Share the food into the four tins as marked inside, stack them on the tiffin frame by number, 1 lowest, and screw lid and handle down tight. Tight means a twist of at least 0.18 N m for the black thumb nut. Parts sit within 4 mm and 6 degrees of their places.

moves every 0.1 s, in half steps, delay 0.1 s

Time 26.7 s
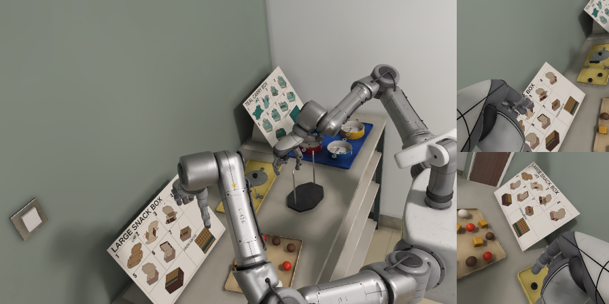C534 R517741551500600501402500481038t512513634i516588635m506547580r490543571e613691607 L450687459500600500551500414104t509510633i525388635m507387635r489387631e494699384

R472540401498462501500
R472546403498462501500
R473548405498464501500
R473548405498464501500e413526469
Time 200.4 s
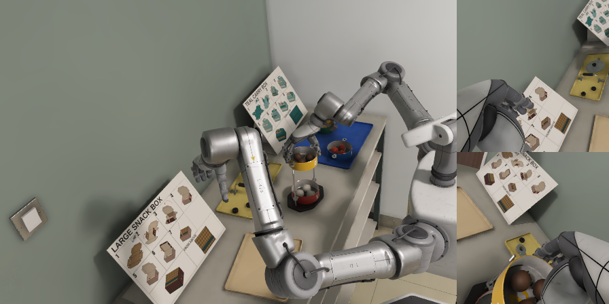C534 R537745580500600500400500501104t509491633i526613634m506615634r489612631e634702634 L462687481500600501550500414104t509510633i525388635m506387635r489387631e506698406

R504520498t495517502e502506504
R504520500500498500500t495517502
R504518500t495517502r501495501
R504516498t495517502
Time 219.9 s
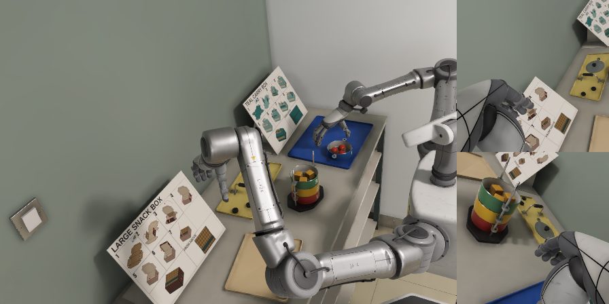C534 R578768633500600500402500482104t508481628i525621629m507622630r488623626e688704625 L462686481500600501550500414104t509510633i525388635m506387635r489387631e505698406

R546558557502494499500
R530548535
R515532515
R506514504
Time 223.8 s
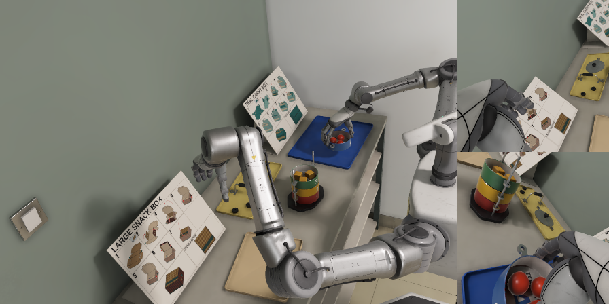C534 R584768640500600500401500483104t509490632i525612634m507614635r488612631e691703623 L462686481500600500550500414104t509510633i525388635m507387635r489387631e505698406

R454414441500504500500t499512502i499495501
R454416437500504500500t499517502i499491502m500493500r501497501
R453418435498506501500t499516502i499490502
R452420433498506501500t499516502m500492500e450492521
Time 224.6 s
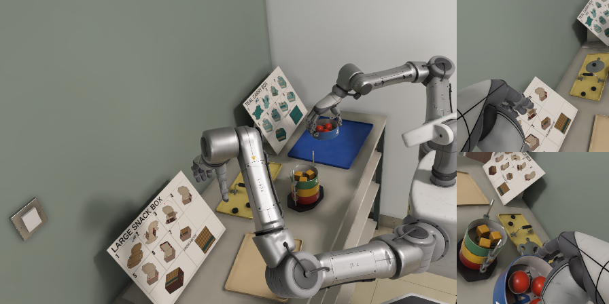C534 R565738615500600500400500491104t509492633i525614634m507615634r488613631e676700629 L462686481500600500550500414104t509510633i525388635m506387635r489387631e505698406

R433480413500506500500t499516502
R432494411500506500500t498516502e400488514
R434500411501504502500t498516502e396486507
R435506412499504503500t498516502e395492503
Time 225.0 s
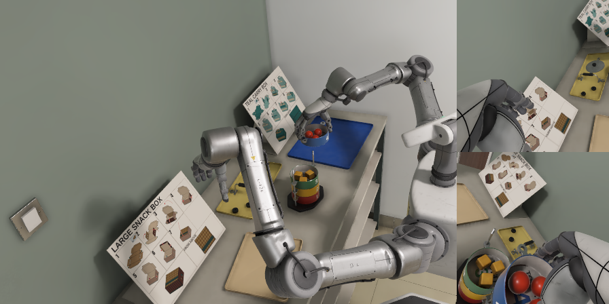C534 R550733598501600500400501495104t509492633i525614634m507615634r488613631e657698633 L462687481500600500550500414104t509510633i525388635m507387635r489387631e505698406

R439514417499504503500t498516502e395496498
R457528438t498516502
R476540463500502500500t498516502
R492544486t498516502r501496501
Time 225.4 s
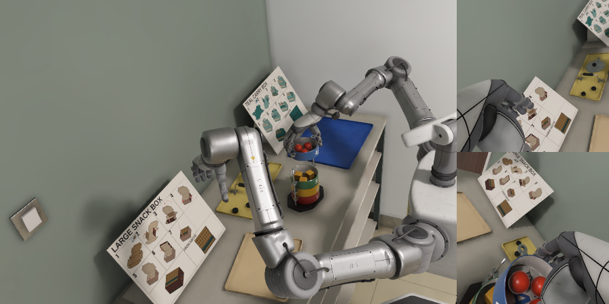C534 R538736581500600500400500498104t509492633i525614634m507615634r488613631e637697633 L462687481500600500550500414104t509510633i525388635m507387635r489387631e506698406

R500538496t498516502
R504522500t498515502
Rt498515502
Rt498516502
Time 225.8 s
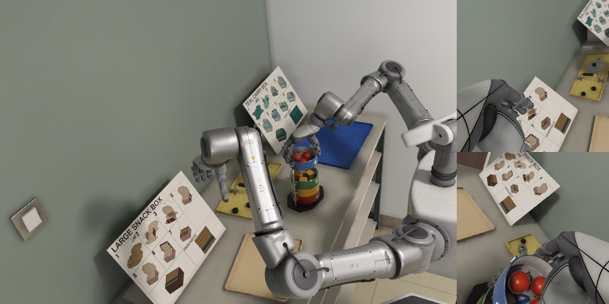C534 R537744579500600500400500499104t509492633i525614634m507615634r489613631e634700633 L462686481500600500550500414104t509510633i525388635m506387635r489387631e506698406

Rt498516502
Rt498516502
Rt498516502
R503498501t498516502
R503498503t498516502
Rt498516502
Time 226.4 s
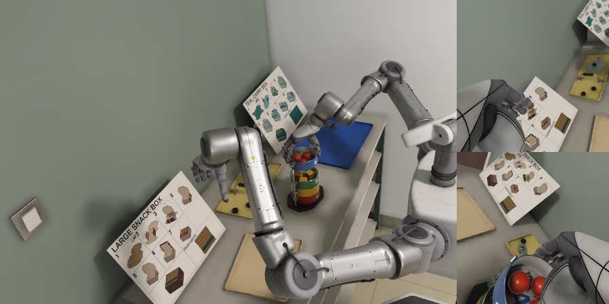C534 R537744579500600500400500498104t509492633i525614634m507615634r489613631e634700634 L462687481500600501550500414104t509510633i525388635m507387635r489387631e506698406

Rt497516502
Rt497516502
Rt497516502
R504504498t497516502
R504514498t497516502
R504522498t497516502
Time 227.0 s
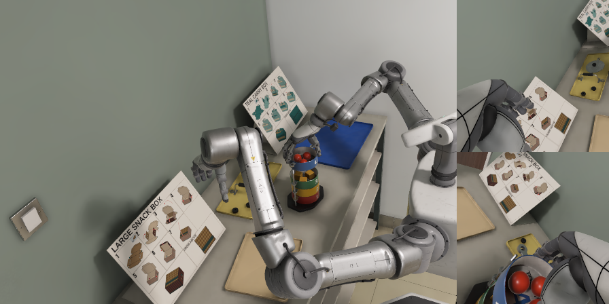C534 R537745579500600500400500499104t509492633i525614634m507615634r489613631e634701634 L462687481500600501550500414104t509510633i525388635m507387635r489387631e506698406

R504522498t497516502
R504518498t497516502
R504516498t497516502
R502512499t497516502
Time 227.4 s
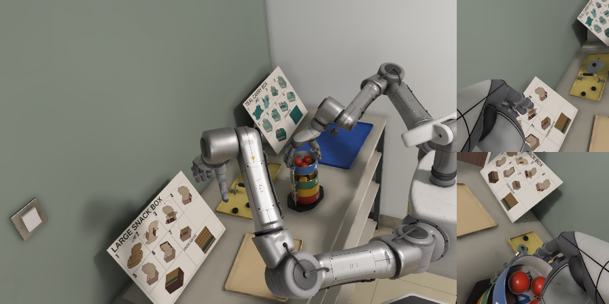C534 R537750579500600500400500499104t509492633i525614634m507615634r489613631e634703634 L462687481500600501550500414104t509510633i525388635m506387635r489387631e506698406

Rt497515502
Rt497515502
Rt497516501r502497501
Rt497516501
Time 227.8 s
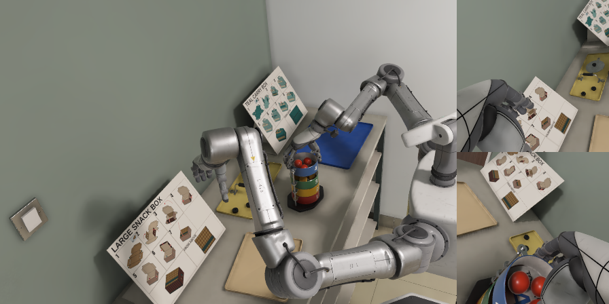C534 R537751579500600500400500498104t509492633i525613634m507615634r489613631e634704635 L462687481500600501550500414104t509510633i525388635m506387635r489387631e506698406

R503506501t497516501
R503520501t497514501m500490501r501495501
R504530500t496513501i498487503
R504526498t496513501
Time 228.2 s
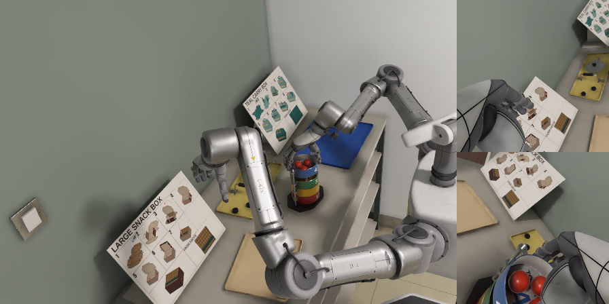C534 R537755580500600500400500499104t509493633i525614634m507616634r489614631e633706635 L462687481500600501550500414104t509510633i525388635m506387635r489387631e506698406

R502516499t496514501
Rt496514501i498488503r501496501
Rt496514502
Rt496514502
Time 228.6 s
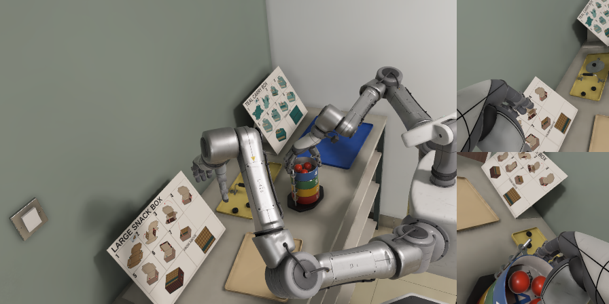C534 R537758579500600500400500498104t509492633i525614634m507616634r489614631e633708636 L462686481500600501550500414104t509510633i525388635m506387635r489387631e506698406

Rt496514502
R504500498t498508502i499495502m500496501r500498500
R504502498t500502501i500501500m500501500r500501500
Rt500502500i500502499m500502499r500502499
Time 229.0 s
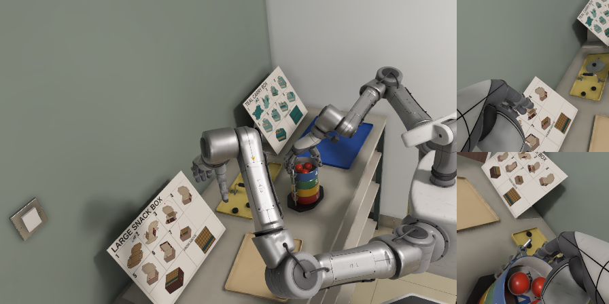C534 R537758579500600500400500498104t509489632i525614634m507615634r489613631e633708636 L462687481500600501550500414104t509510633i525388635m506387635r489387631e506698406

R503498501t500502500i500501499m500502499r500502499
R501494502t500501500i500501499m500502499r500502499
R502488499t500501501i500502499r500502499
R502474499t499496499i500505497m500505497r500505497
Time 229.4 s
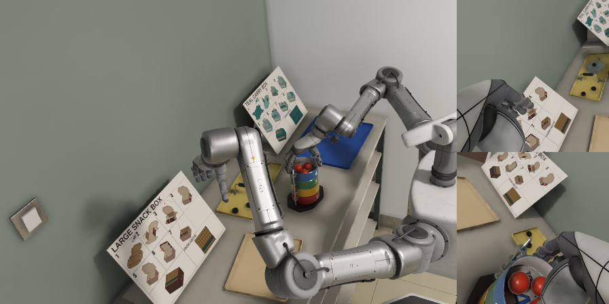C534 R537757580500600500400500499104t509489632i525615633m507618633r489616630e633708636 L462687481500600500550500414104t509510633i525388635m506387635r489387631e506698406

R502454499t499490495i500509495m500507495r500507495e503472492
R502440499t499491495r500505496
R502432499i500504498m500502499r500503498
R502436499t500499499i500499500m500499501
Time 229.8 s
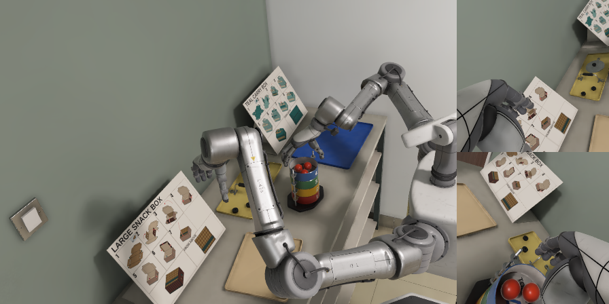C534 R537748579500600500400500498104t508481628i525624628m507624629r489622626e634703634 L462687481500600501550500414104t509510633i525388635m507387635r489387631e506698406

R502448499i500498501m500497501
R503466501i500498502
R503484501i500499501
hold
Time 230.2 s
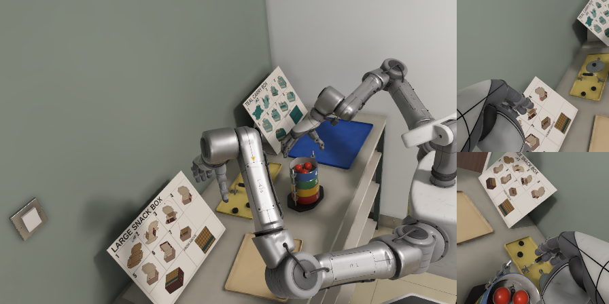C534 R537739580500600500400500498104t508481628i525622630m507622630r489623626e635698633 L462687481500600501550500414104t509510633i525388635m506387635r489387631e505698406

R502498499
hold
Ri500499500
Rt500502501i500497502m500499501r499490503
Rt501505503i500494504m500496503r498462500
Rt501509505i501492505m500493505r499431477
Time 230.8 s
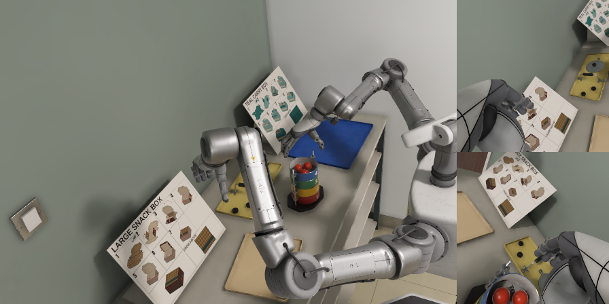C534 R537738579500600500400500498104t508482628i525620631m507621630r488616628e635698633 L462687481500600501550500414104t509510633i525388635m506387635r489387631e505698406

Rt501509504m500493504r501435450
Rt501506503m500495503r503463452
Rt500501501
hold
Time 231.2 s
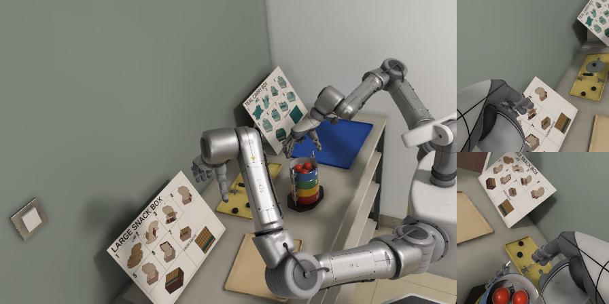C534 R537738579500600500400500499104t509490633i526613635m507613635r489544580e635698633 L462687481500600501550500414104t509510633i525388635m507387635r489387631e506698406

Rr500500494
R502496499 L502494499
R502486499e500486500 L502486499e497488503
R502472499e500472500 L504472500e499474503
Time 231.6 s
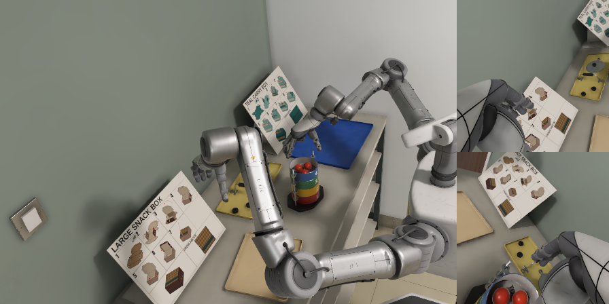C534 R537738579500600500400500498104t509490633i526613635m507613636r489543572e635697633 L462685481500600500550500414104t509510633i525388635m506387635r489387631e505697406

R504458500e500464500 L504458500e498462505
R504448500e498460501 L504448498e496456510
R503448501e498456501 L503448501e497454508
R502452499e497456499 L503452501e498456505
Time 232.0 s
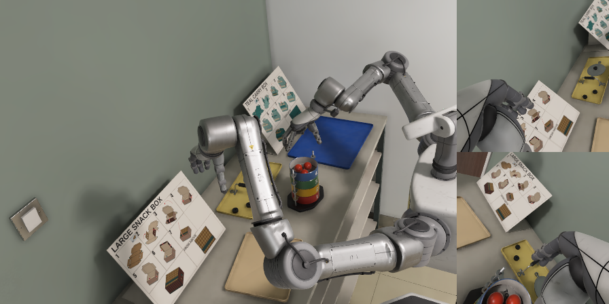C534 R537729580500600500400500499104t509490633i526613635m507613636r489543572e635690632 L462677481500600501550501414104t509510633i525388635m506387635r489387631e505691407

R502460499500498500500e498460501 L504458498e497460503
R502458499e496462502 L504460498e497462503
R502458499e496462502 L502458499e497460503
R504458498e496460502 L502456499e497458503
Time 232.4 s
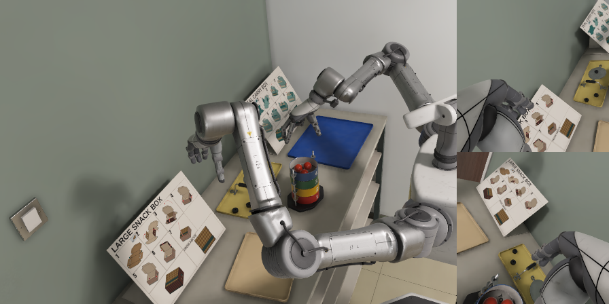C534 R537719580500600500400500498104t509490633i526613635m507613636r489543572e635679632 L462667481500600501550500414104t509510633i525388635m506387635r489387631e505679407

R504454498e497456499 L504452500e498456505
R502454499e497458499 L504454500e498458505
R502456499e496462500 L504458498e498460505
R502462499e496464502 L502462499e497464503
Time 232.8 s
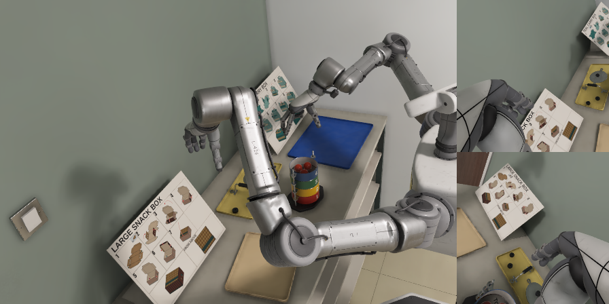C534 R537711579500600500400500498104t509490633i526613635m507613636r489543572e635672632 L462659481500600501550500414104t509510633i525388635m506387635r489387631e506672407

R502462499e496464502 L502462499e497462503
R503466501e496464502 L503466501e498464501
R504476500e497472503 L504476500e498472496
hold
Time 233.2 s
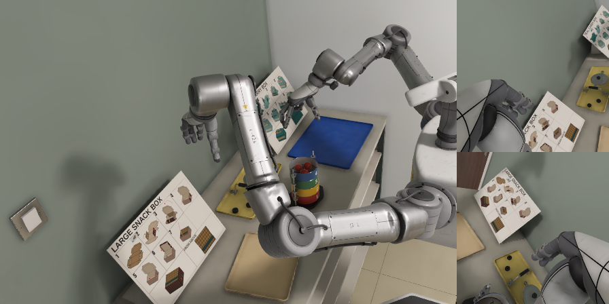C534 R537704580500600500400500498104t509490633i526613635m507613636r489543572e635664632 L462652481500600500550500414104t509510633i525388635m506387635r489387631e506664407

hold
L502498499
hold
hold
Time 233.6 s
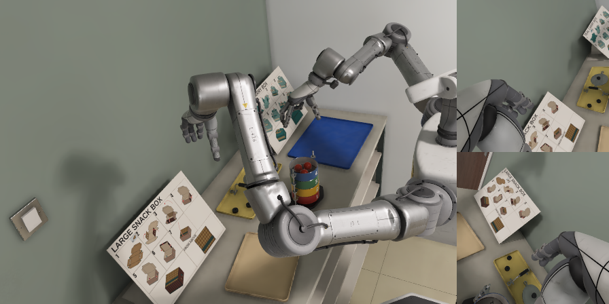C534 R537703580500600500400500498104t509490633i526613635m507613636r489543572e635662633 L462652481500600500550500414104t509510633i525388635m507387635r489387631e506663406

B500498502
B500491512
B501478528
B502465545
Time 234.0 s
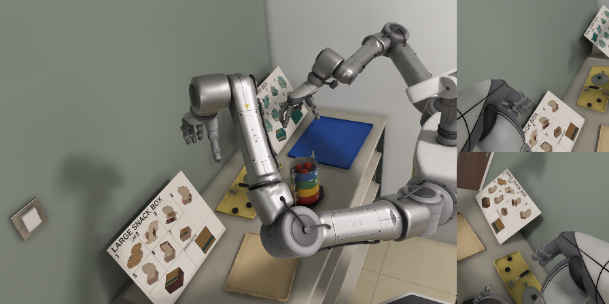C534 R535703578500600501400500494104t509490633i526613635m507613636r489543572e631662636 L463652477500600501553500415104t509510633i525388635m506387635r489387631e510663405

B503454557
B504448565
B504446568
B504449566
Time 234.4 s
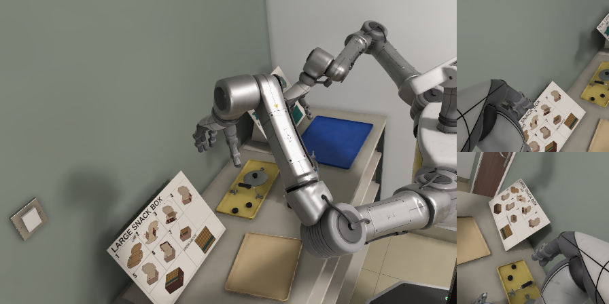C534 R528703579500600500403500476104t509490633i526613635m507613636r489543572e612662652 L476651467500600500568500426104t509510633i525388635m507387635r489387631e534663402

B503456558
B503466545
B501479528
hold
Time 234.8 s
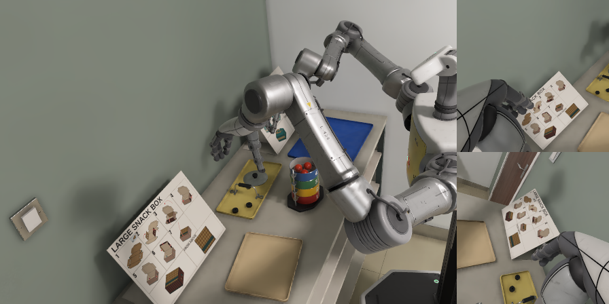C534 R522703577500600500407500463104t509490633i526613635m507613636r489543572e596662660 L486651459500600500577500436104t509510633i525388635m506387635r489387631e553663403

hold
hold
hold
hold
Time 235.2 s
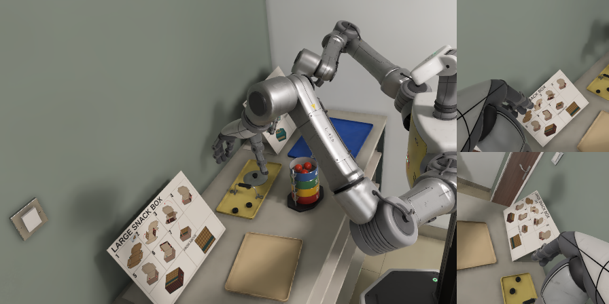C534 R522703576500600500407500463104t509490633i526613635m507613636r489543572e596662660 L486651457500600501577501436104t509510633i525388635m506387635r489387631e553663402

hold
hold
hold
hold
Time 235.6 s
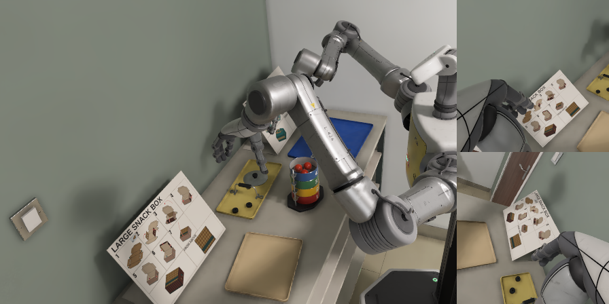C534 R522703577500600500407500463104t509490633i526613635m507613636r489543572e596662660 L486651458500600500577500436104t509510633i525388635m506387635r489387631e553663402

R495486509500502500500t501505501i500498501m500497500
R486482523500504500500t501508501i500494501m500494500
R474514541500510500500t502511501i500491501m500491500
R464556554500516500500t502510500i500490500m500490500
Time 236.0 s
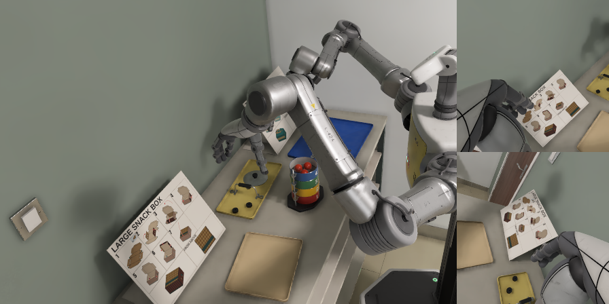C534 R520701579500600500406500465096t510496634i526608636m507609636r489543572e596662660 L486651458500600501577500436104t509510633i525388635m506387635r489387631e553663402

R459584558500520500500t502510500i500490500m500489500
R461592557501520502500t502510500i500491500m500489500
R464594554501522502500t502510500i500491500m500489500
R465594551501522502500t502510500i500491500m500489500e491548510
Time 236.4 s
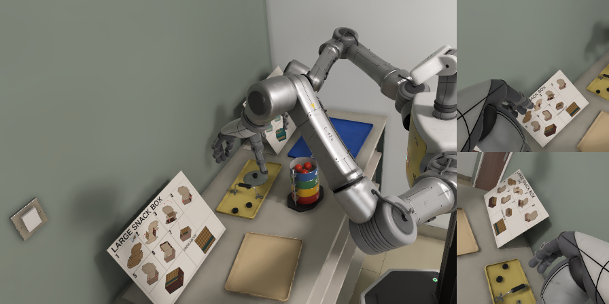C534 R510721593501600500402501481067t512511634i526594636m507593636r489543572e596673664 L486651458500600500577500436104t509510633i525388635m506387635r489387631e553663402

R465596551501524502500t501508500i500491500m500494500e488550507
R465596551501524502500t500502500i500496500m500495500e484552504
R463596552500524500500t500502500i500496500m500496500e481554501
R463594552501524502500i500498499m500498499e480558500
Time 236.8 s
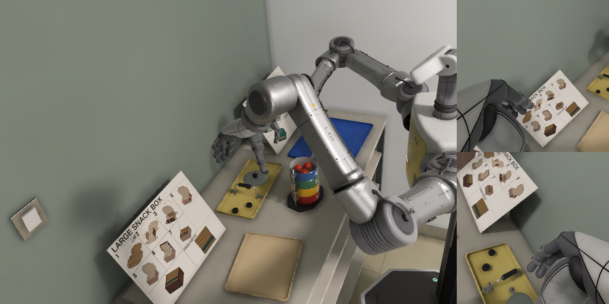C534 R503739602501600500400501495053t513517634i526586636m507586636r489543572e594680665 L486651458500600501577500436104t509510633i525388635m506387635r489387631e553663402

R463596552501524502500t500509499i499494499m500496499r500500498e480560498
R465596551501524502500t500501500i500499500m500499500r500500499e481558497
R464596550501522502500r500500501e477556492
R464596550501522502500r500500501
